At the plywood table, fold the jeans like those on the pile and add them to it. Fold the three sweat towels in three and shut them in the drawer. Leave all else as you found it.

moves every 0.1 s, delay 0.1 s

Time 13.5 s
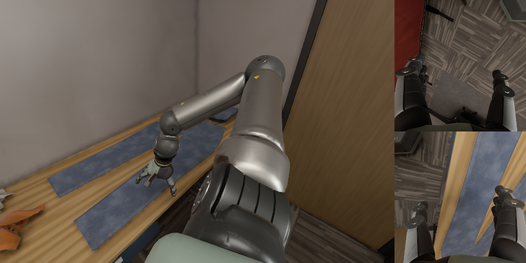C534 R463645365472595510409470530126t500425645i523574647m500574647r477574647e547537364 L389646142472595510591530470126t500576645i523426647m500426647r477426647e465568089 E428534

B505439476
B505436475
B505433473
B505431472
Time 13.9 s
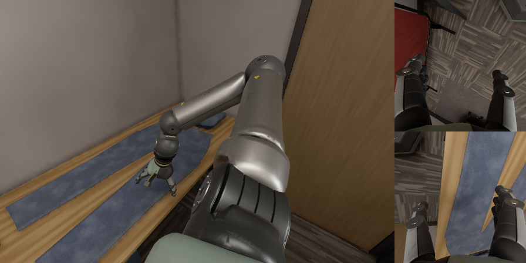C534 R463645365472595510409470530126t500425645i523574647m500574647r477574647e547537364 L389646142472595510591530470126t500576645i523426647m500426647r477426647e465568088 E428534

B505429472
B505430472
B505429471
B505430472
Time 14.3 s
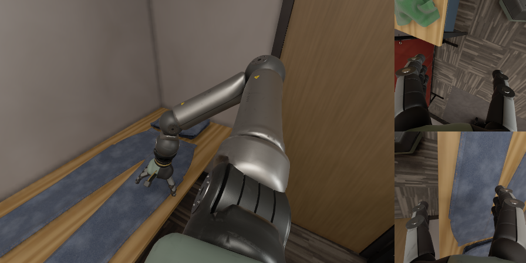C534 R463645365472595510409470530126t500425645i523574647m500574647r477574647e547537363 L389646141472595509591530470126t500576645i523426647m500426647r477426647e465568088 E428534

B505430473
B505433474
B505436474
B504440475
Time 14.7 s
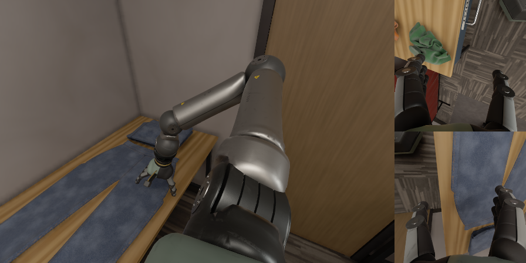C534 R463645364472595509409470530126t500425645i523574647m500574647r477574647e547537363 L389646141472595509591530470126t500576645i523426647m500426647r477426647e464568087 E428534

B504443477
B504448479
B504453481
B503459484
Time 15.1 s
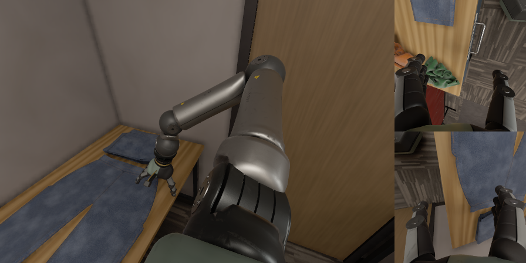C534 R463646364472595509409470530126t500425645i523574647m500574647r477574647e547537363 L389646141471595509591530470126t500576645i523426647m500426647r477426647e464568087 E428534

B503464486
B503471488
B502478491
B501484494
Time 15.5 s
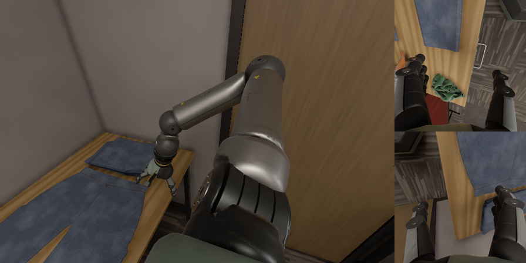C534 R463646364472595509409470530126t500425645i523574647m500574647r477574647e547537363 L389645141471595509591530470126t500576645i523426647m500426647r477426647e464568087 E428534

B501491497
hold
hold
E501500
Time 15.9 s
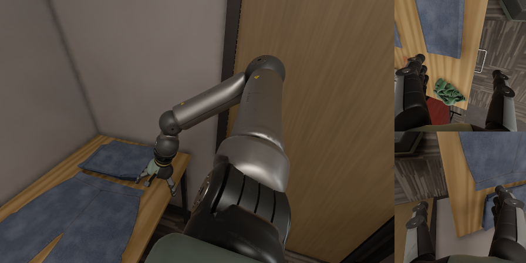C534 R463646364472595509409470530126t500425645i523574647m500574647r477574647e547537363 L389645141471595509591530470126t500576645i523426647m500426647r477426647e464568087 E428534

E512503
E537509
E570516
E603523
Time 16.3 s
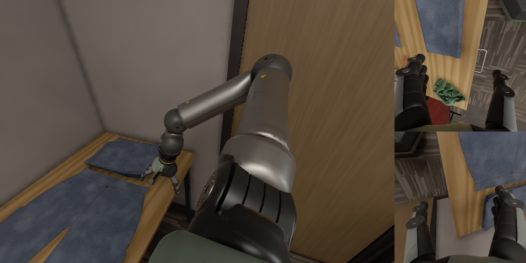C534 R470645367472595511411470535126t500425645i523574647m500574647r477574647e554537361 L385646148472595511589530466126t500576645i523426647m500426647r477426647e457568090 E431535

E627529
E640532
E641532
E628529
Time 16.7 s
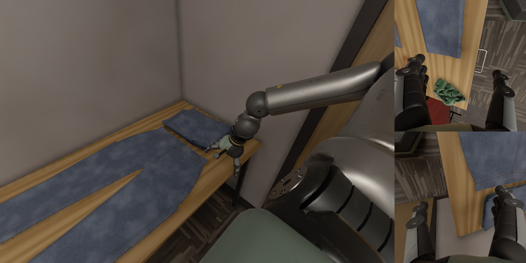C541 R541643366481595523439470573126t500425645i523574647m500574647r477574647e612535321 L361643215481595523561530427126t500576645i523426647m500426647r477426647e397565130 E460542

E604524
E570516
hold
hold
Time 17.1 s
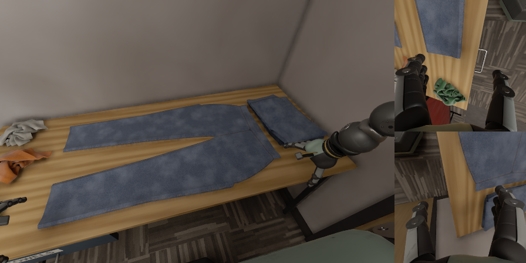C548 R601640333494595529481470593126t500425645i523574647m500574647r477574647e643532260 L371641285494595529520530407126t500576645i523426647m500426647r477426647e363563193 E488548

hold
hold
hold
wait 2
B503500500
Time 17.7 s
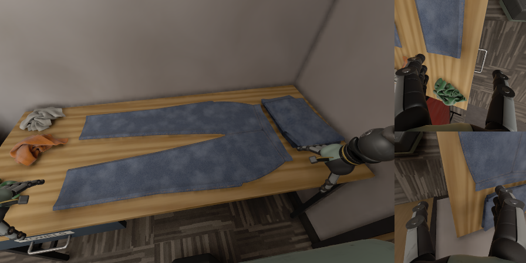C548 R607640328496595530485470594126t500425645i523574647m500574647r477574647e644532252 L375640292495595530515530406126t500576645i523426647m500426647r477426647e361563201 E491549

B511501500
B522503500
B533506500
B543508500
